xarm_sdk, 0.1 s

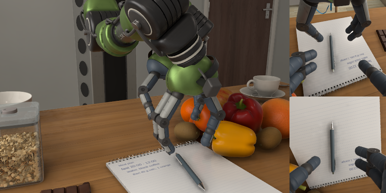R 677 -416 76, -2 -5 -100, -40 -92 5, 58, tips 0 -38 145, 12 37 147, -12 36 147. L 608 -375 104, 57 -44 -70, -62 -79 0, 69, tips 0 44 145, 12 -43 147, -12 -43 146. Camera 997 -817 303, -70 66 -28, 68 73 -1
right.set_servo_cartesian([677.1, -416.5, 76.4, 176.9, 0.0, -23.3])
right.set_gripper_position(388)
right.move_thumb(0.0, -38.1, 145.2)
right.move_index(11.5, 36.9, 147.0)
right.move_middle(-11.5, 36.3, 146.6)
left.set_servo_cartesian([608.1, -374.6, 103.6, 179.9, -46.0, -37.9])
left.set_gripper_position(468)
left.move_thumb(0.0, 43.9, 145.5)
left.move_index(11.5, -42.5, 146.5)
left.move_middle(-11.5, -42.8, 146.4)

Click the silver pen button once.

right.set_servo_cartesian([669.0, -425.2, 107.1, 176.9, 0.1, -23.3])
right.set_gripper_position(469)
right.move_thumb(0.0, -43.7, 145.0)
right.move_index(11.5, 43.0, 146.7)
right.move_middle(-11.5, 42.8, 146.3)
left.set_servo_cartesian([617.1, -366.0, 123.2, 179.9, -46.0, -37.9])
left.set_gripper_position(469)
left.move_thumb(0.0, 43.7, 145.4)
left.move_index(11.5, -43.3, 146.5)
left.move_middle(-11.5, -42.6, 146.3)
